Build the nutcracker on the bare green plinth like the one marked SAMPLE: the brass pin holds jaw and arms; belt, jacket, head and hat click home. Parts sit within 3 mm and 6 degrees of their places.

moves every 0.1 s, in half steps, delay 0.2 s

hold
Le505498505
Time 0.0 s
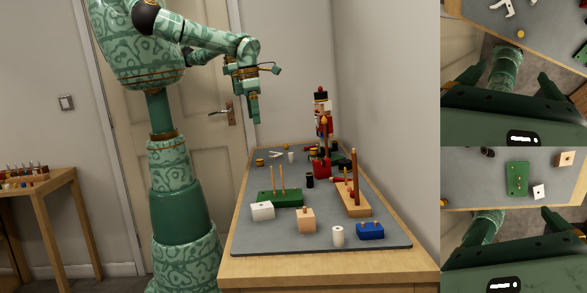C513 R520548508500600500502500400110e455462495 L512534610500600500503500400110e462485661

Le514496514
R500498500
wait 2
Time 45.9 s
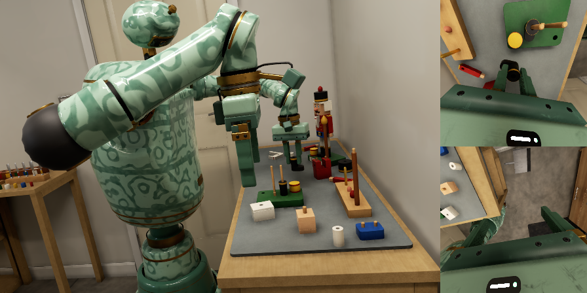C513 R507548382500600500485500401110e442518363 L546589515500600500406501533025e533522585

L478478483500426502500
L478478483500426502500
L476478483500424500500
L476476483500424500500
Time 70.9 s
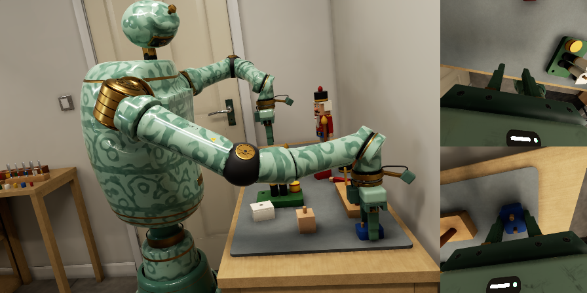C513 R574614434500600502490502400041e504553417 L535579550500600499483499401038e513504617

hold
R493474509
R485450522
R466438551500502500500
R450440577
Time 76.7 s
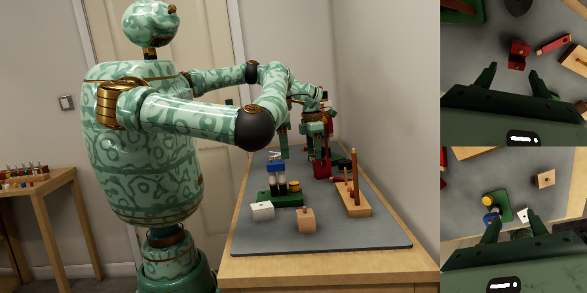C513 R538572476499600502482502402056e509536411 L575598542498600500508500400069e531515592

R512502440 L506506499
R508502469
R503500490
hold
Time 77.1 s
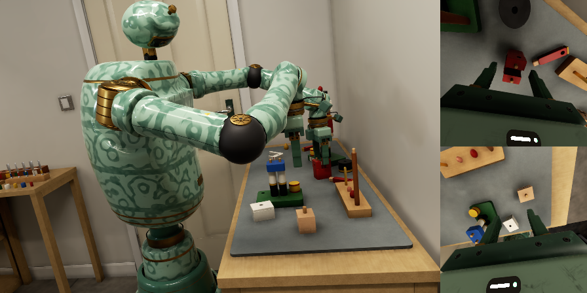C513 R541573462500600501482501402056e504537402 L577601541500600500510500401069e532517590

hold
hold
hold
L498516500
L498532502500502500500
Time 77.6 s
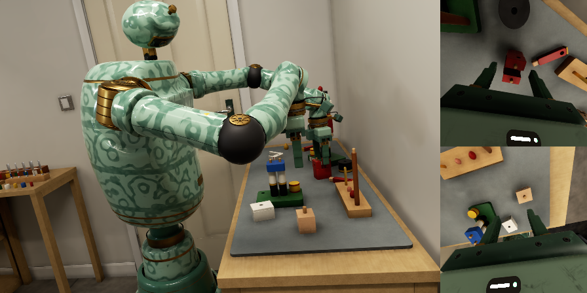C513 R541573462500600501482501402056e504537402 L577601541500600500510500401069e532517590

L498538502
L498532500
L498528498
L500524500
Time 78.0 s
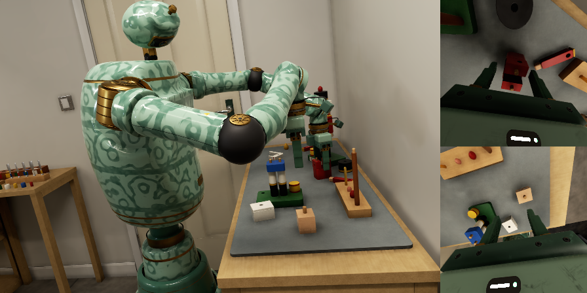C513 R541573462500600501482501402056e504537402 L577608542500600500509500400069e532521589

L498514500
L498504500
hold
L500498500500500500460
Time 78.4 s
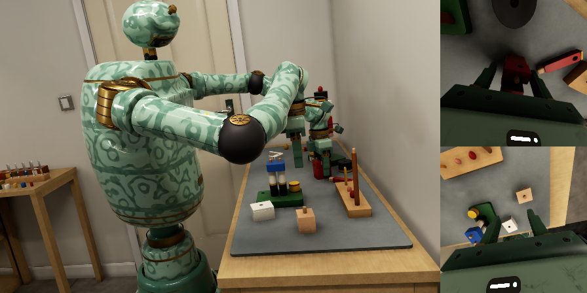C513 R541573462500600501482501402056e504537402 L577611542500600500509500400069e532523588

L500498500500500500460
L498500500500500500460
L498500500500500500460
hold
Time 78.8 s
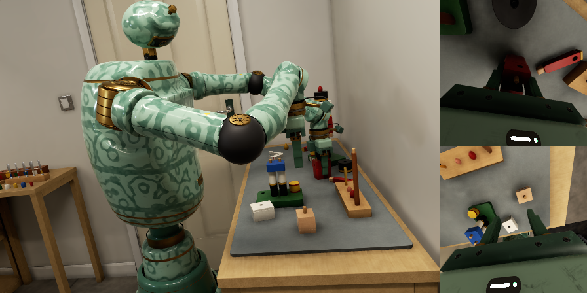C513 R541573462500600501482501402056e504537402 L577611542500600500509500400041e532523588

hold
L498476498
L493448495500502500500
L479424481500506500500
L461414467500508500500
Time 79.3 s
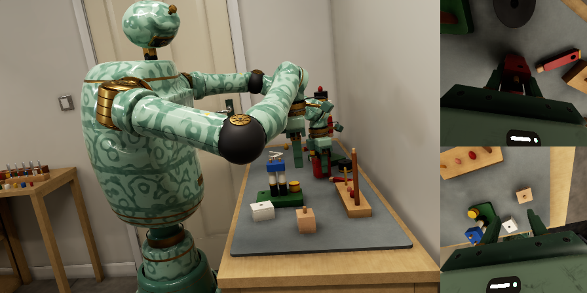C513 R541573462500600501482501402056e504537402 L577606541500600500509500400041e532520589

L443418451500510500500
L432430441500512502500
L425442433500514502500
L422446430500514502500
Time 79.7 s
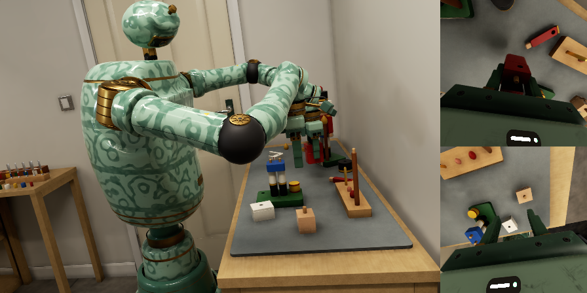C513 R541573462500600501482501402056e504537402 L566589532501600500501500400041e531510591

L420448430500514502500
L420448430500514502500
L422450430500512500500
L422450430500512500500
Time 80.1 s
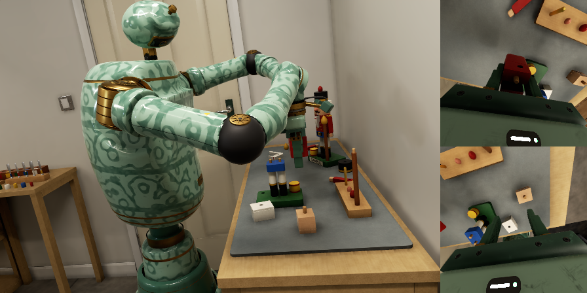C513 R541573462500600501482501402056e504537402 L550578517500600500491500400041e532501584

L422456432500510502500
L427466437498508502500
L450494456498506500500
L475518479
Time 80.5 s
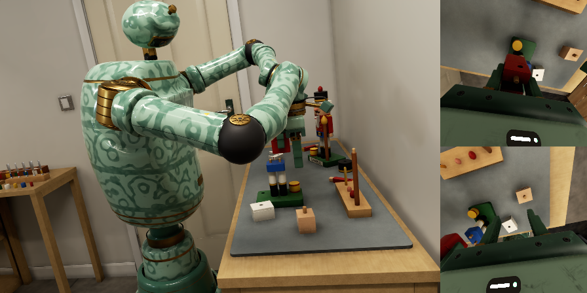C513 R541573462500600501482501402056e504537402 L534569503500600500484500401041e533493572

L491520493
hold
hold
hold
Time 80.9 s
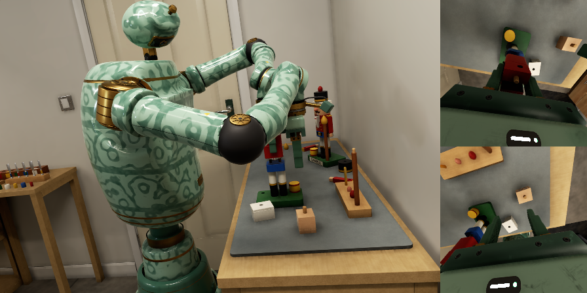C513 R541573462500600501482501402056e504537402 L530572500500600499483499401041e534494569

L502504500
L502510502
L502514502
L500516500
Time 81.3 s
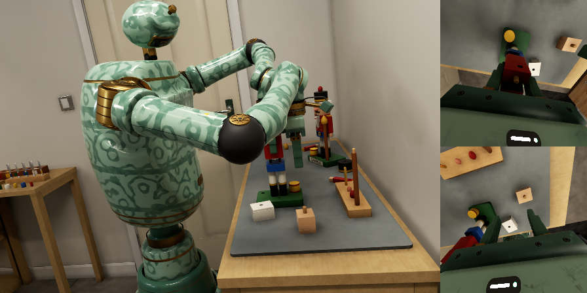C513 R541573462500600501482501402056e504537402 L531573500500600499483499401041e534495569

L498518498
L498518500
L500516502
L500516502
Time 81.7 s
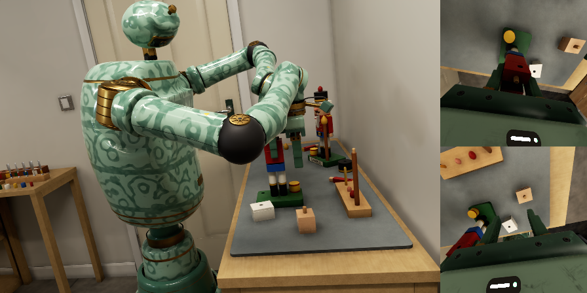C513 R541573462500600501482501402056e504537402 L531577500500600500483500401041e535497569

L501520504502500502500
L501524504
hold
hold
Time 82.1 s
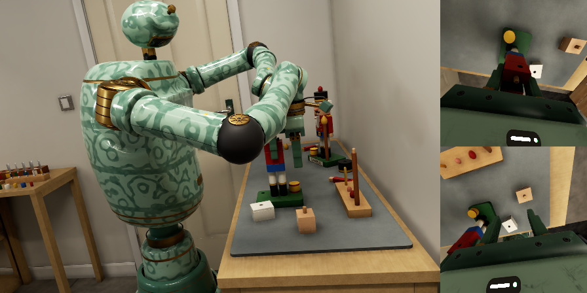C513 R541572462500600501482501402056e504537402 L531577500500600500483500402041e535497568

L498514502
L498508502500500500500
L500500502
L500496500
L500494500
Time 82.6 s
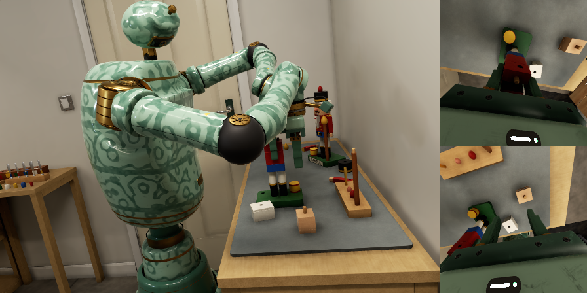C513 R541573462500600501482501402056e504537402 L531577500500600499483499402041e535497569

hold
hold
hold
L498500500
L498502500500500500515
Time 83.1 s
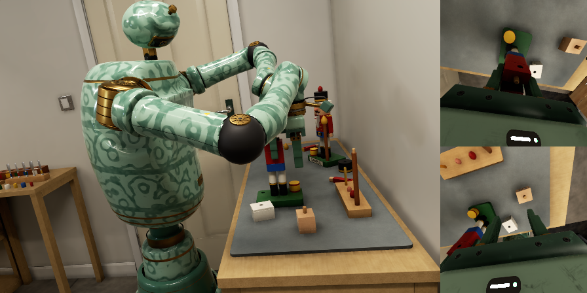C513 R541572462500600501482501402056e504537402 L531577500500600500483500402041e535497568

L498502500
hold
hold
L500496500
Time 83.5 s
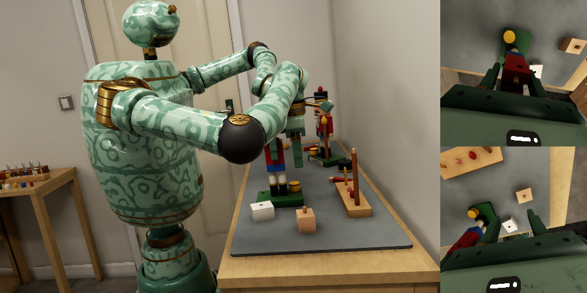C513 R541572462500600501482501402056e504537402 L531577500500600500483500402056e535497568

L498478500
L498456500
L498446500
L500444500
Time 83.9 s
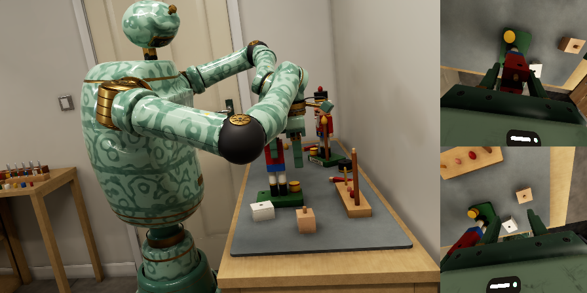C513 R541573462500600501482501402056e504537402 L531573500500600500483500401056e534494569

L500444500
L499446506
L502468542500502500500
L507494582500506500500
